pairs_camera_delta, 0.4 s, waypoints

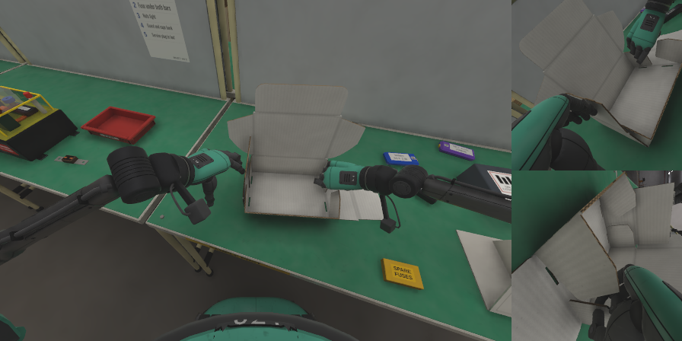R 222 31 601, 5 1 100, -100 -6 6, 0, tips 16 40 105, 19 54 106, 7 45 62, -10 43 56, -22 42 51. L -72 36 469, 11 49 86, -62 71 -33, 95, tips 15 8 124, 20 -101 125, 4 -102 125, -12 -102 122, -28 -101 104. Base. Head 0 46. Camera 529, 0 -63 -77

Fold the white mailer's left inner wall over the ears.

R: position x=+0 y=+2 z=+6 rotation rx=-0.9 ry=+0.3 rz=+0.0 thumb thumb_x=+5 thumb_y=+21 thumb_z=-15 index index_x=+5 index_y=-19 index_z=-14 middle middle_x=+0 middle_y=+0 middle_z=+0 ring ring_x=+0 ring_y=-1 ring_z=+0 little little_x=+0 little_y=+0 little_z=+0 | L: position x=+35 y=+20 z=+12 rotation rx=+8.7 ry=-4.3 rz=-13.7 grip=+1 thumb thumb_x=+0 thumb_y=+0 thumb_z=+0 index index_x=+0 index_y=+0 index_z=+0 middle middle_x=+0 middle_y=+0 middle_z=+0 ring ring_x=+0 ring_y=+0 ring_z=+0 little little_x=+0 little_y=+0 little_z=+0 | base forward=+0 left=+0 turn_left=+0.0 | head pan=+0.1 tilt=+0.0
